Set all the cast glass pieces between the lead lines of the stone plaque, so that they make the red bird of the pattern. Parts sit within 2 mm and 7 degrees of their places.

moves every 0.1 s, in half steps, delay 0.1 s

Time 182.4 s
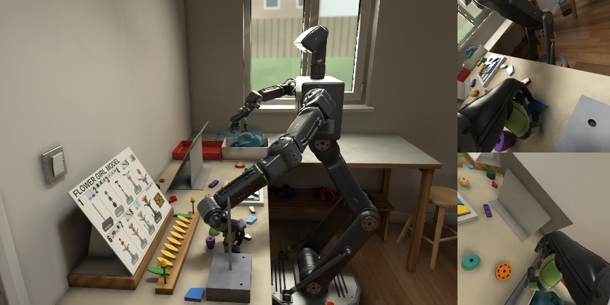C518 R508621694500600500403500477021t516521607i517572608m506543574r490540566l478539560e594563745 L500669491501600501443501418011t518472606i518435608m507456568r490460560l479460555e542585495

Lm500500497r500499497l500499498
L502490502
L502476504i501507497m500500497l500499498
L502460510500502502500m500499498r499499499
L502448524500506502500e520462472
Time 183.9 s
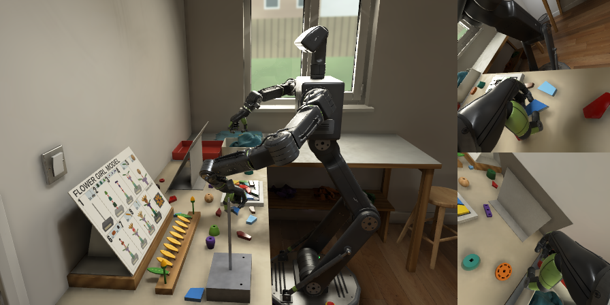C518 R508621694500600500403500477021t516521607i517572608m506543574r490540566l478539560e594563745 L502658542500600500419500441012t518472607i517436608m507455562r490457556l478458551e540580495

L505498618500522500500
L507498618500522500500
L507498620502522500500e445520575
L505498618502520500500e445516581
L505498614500520500500
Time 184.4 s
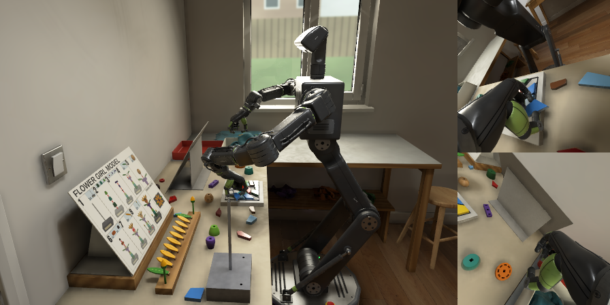C518 R508621694500600500403500477021t516521607i517572608m506543574r490540566l478539560e594563745 L504658574500600500409500459012t518472607i517436608m507455562r490457556l478458551e526587511

L505500604500520500500
L505502582502518500500
L505504554502512500500
L504504526500506500500
L502502506
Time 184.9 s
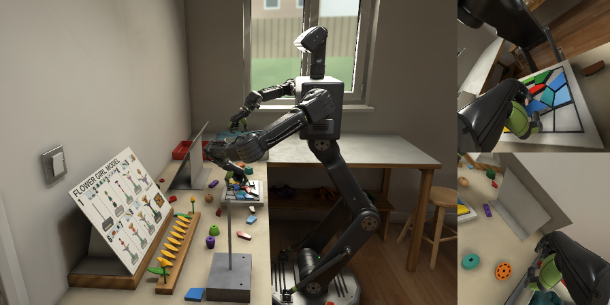C518 R508621695500600500403500477021t516521607i517572608m506543574r490540566l478539560e594563745 L505658596501600500404501473012t518472607i517436608m507455562r490457556l478458551e517591531

hold
hold
hold
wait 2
L502500498
hold
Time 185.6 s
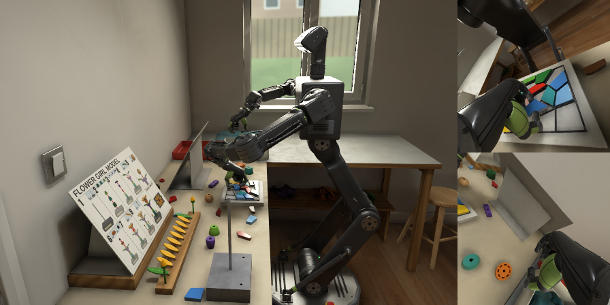C518 R508621694500600500403500477021t516521607i517572608m506543574r490540566l478539560e594563745 L505659596501600500404501474012t518472607i517436608m507455562r490457556l478458551e516591533

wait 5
L502498496
hold
hold
Lt499495497
hold
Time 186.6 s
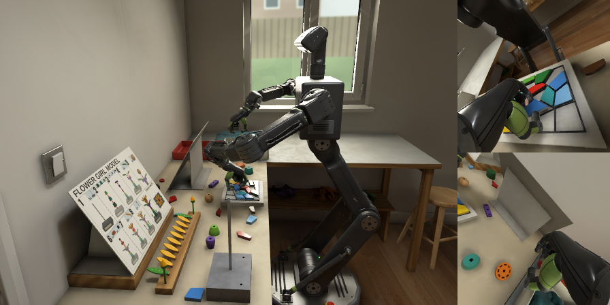C518 R508621694500600500403500477021t516521607i517572608m506543574r490540566l478539560e594563745 L505659596501600500404501474012t518472607i517436608m507455562r490457556l478458551e517592532

L502502498
L502506498500502500500
L502510498
L502510498
L502510498
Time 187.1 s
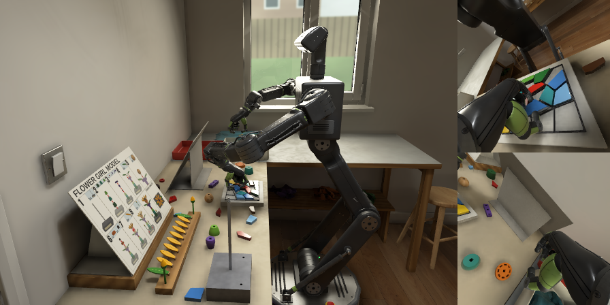C518 R508621694500600500403500477021t516521607i517572608m506543574r490540566l478539560e594563745 L505660596501600500403501475012t517472607i517435608m507455562r490457556l478458551e517592533

L502508498t499497498i501506497
Lt500499499i501502499
Lt500501500i500499500
Lt500504501i500497500
Lt499505501i499496500
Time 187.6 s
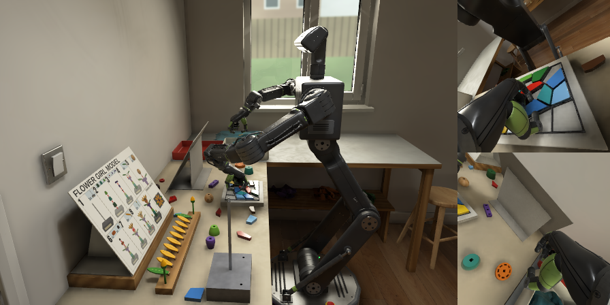C518 R508621694500600500403500477021t516521607i517572608m506543574r490540566l478539560e594563745 L505663596501600500403501475013t517472607i518434608m507455562r490457556l478458551e517593533

Lt499503500i499496500m500500501
Lt500501499m500501505r500501502l500501501
Lm500502507r500502506l501502505
Lm500502508r500501504l500502504
Lm500500506r500503504l501501506
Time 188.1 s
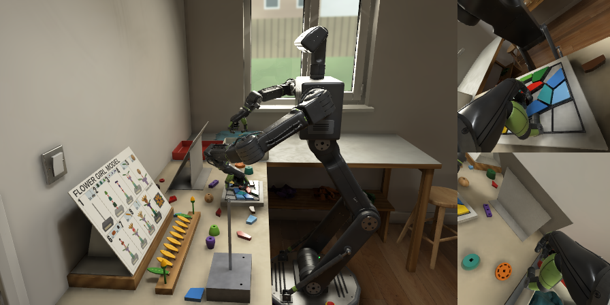C518 R508621694500600500403500477021t516521607i517572608m506543574r490540566l478539560e594563745 L505662596501600500403501475019t517476606i517430608m507456567r490458558l478459552e517593533

Lm500500504r500502504
Ll501500504
hold
Lt500503500i500497499m500500501r500499501
L502494496r500499501
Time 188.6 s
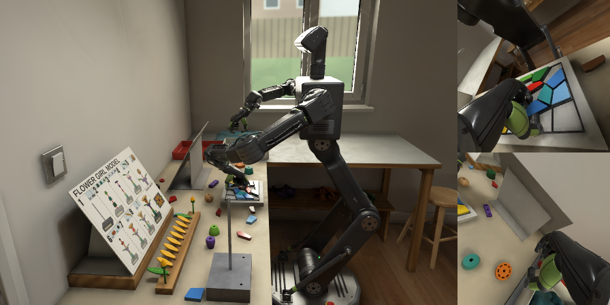C518 R508621694500600500403500477021t516521607i517572608m506543574r490540566l478539560e594563745 L505662596501600500403501475019t517477606i517430608m507457574r490461565l479461559e517593533

L504490490500502502500r500499501
L508484474500510502500
L513480452500518500500
L521484426500528498500e509478454
L527492404500536500500e515476444
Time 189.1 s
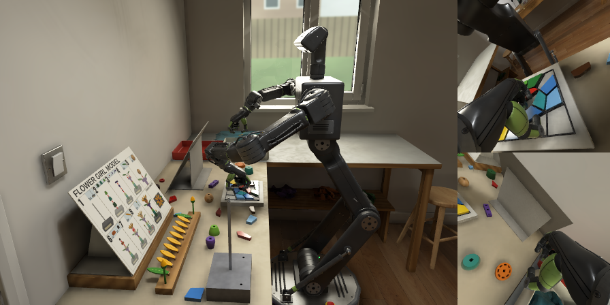C518 R508621694500600500403500477021t516521607i517572608m506543574r490540566l478539560e594563745 L507659589500600500401500484023t517479606i517427607m507457574r490460566l479461560e518591529

L529496392500540500500e523478438
L529498388500540500500e529476434
L531498390500538498500
L531498390500538498500
L529502394498538500500
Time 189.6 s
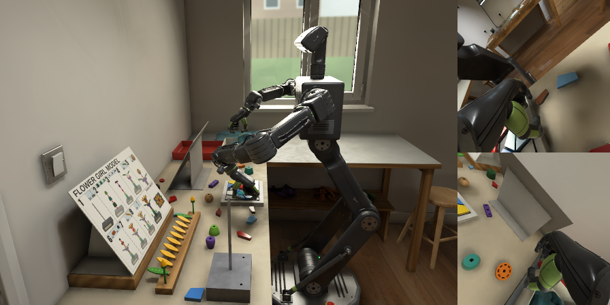C518 R508621694500600500403500477021t516521607i517572608m506543574r490540566l478539560e594563745 L514659560500600501402500520023t517479606i517427607m507457574r490460566l479461560e525585512

L527504402498536500500
L521506424498528500500
L515508448500520500500
L508508474500512500500
L504504492
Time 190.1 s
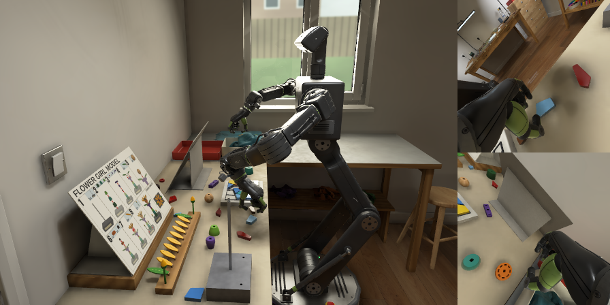C518 R508621694500600500403500477021t516521607i517572608m506543574r490540566l478539560e594563745 L519660540500600501411500545023t517479606i517427607m507457574r490460566l479461560e534580499

L502502500
hold
hold
hold
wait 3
L498506494
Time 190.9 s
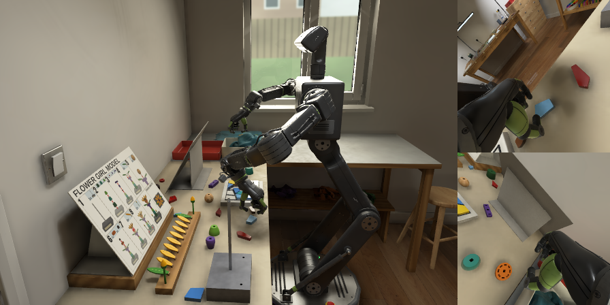C518 R508621694500600500403500477021t516521607i517572608m506543574r490540566l478539560e594563745 L520661540500600500411500545023t517479606i517427607m507457574r490460566l479461560e535580499

L496516490500498500500
L496524490
L498526492
L502522496
L502518498
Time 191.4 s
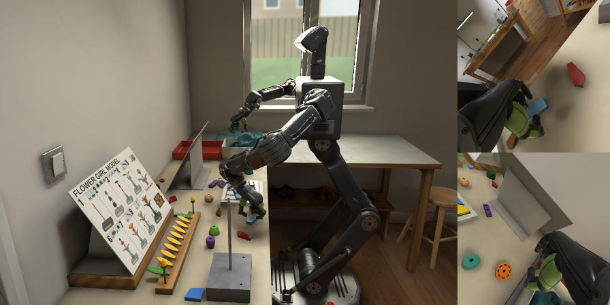C518 R508621694500600500403500477021t516521607i517572608m506543574r490540566l478539560e594563745 L518667538500600500410500544023t517479606i517427607m507457574r490460566l479461560e535582500

L502510500
hold
hold
Lt500495500i500505500
hold
Li500505500
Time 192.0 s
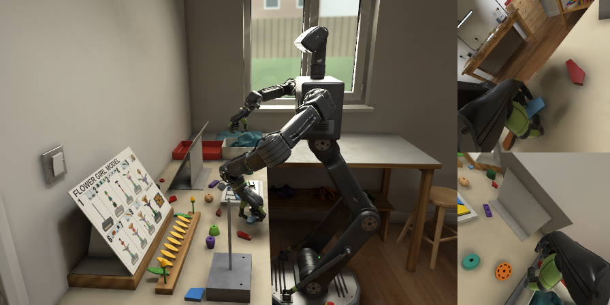C518 R508621694500600500403500477021t516521607i517572608m506543574r490540566l478539560e594563745 L519669538500600500410500544019t517477606i517429607m507457574r490460566l479461560e534583501

Li500505500
Lt500499500i500502500
Lt500501499
Lt500498499i500503499m500500497r500500498l500500498
Lt500496498i501505497r500500497
Lm500500497r500500497l501500497
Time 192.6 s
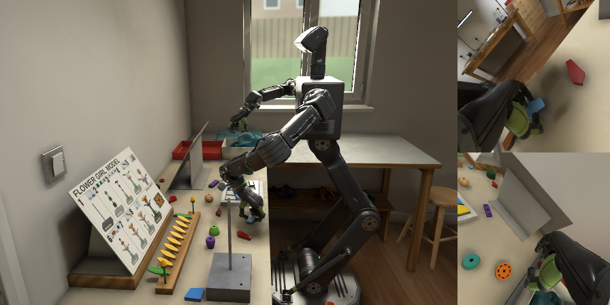C518 R508621694500600500403500477021t516521607i517572608m506543574r490540566l478539560e594563745 L518669538500600500410500544015t517475606i517433608m507457573r490460564l479460559e534583501

Lt501494498i501507497m500500497r500500497
Lm500500497r500500497l501500498
Lm500500497r500500497l500500498
Lm500500497r500500497l500500498
L500498498
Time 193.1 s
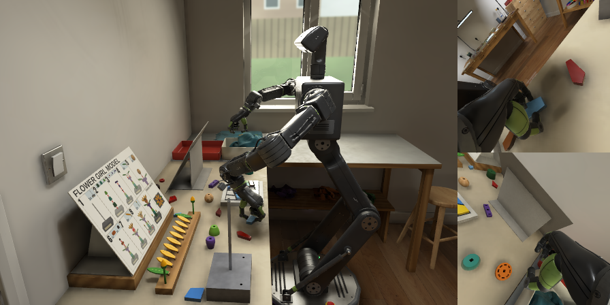C518 R508621694500600500403500477021t516521607i517572608m506543574r490540566l478539560e594563745 L518668538500600500410500545015t517474606i517433607m507457568r490460560l479460555e534583501

L500488498m500500497r500499498l500499498
L502476500500498500500
L500460504500492500500
L498450508500482500500m500499498r499499499l500499498
L494458516500464500500e498480494
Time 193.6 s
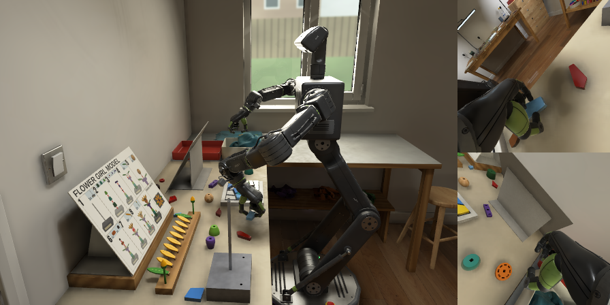C518 R508621694500600500403500477021t516521607i517572608m506543574r490540566l478539560e594563745 L518662538500600500409500541015t518474606i517433607m507456564r490459558l479459553e535582499

L492474524500448498500
L488488530500438500500t499495498r500499499
L488496534500434500500
L488498534500434500500
L488498534500432500500
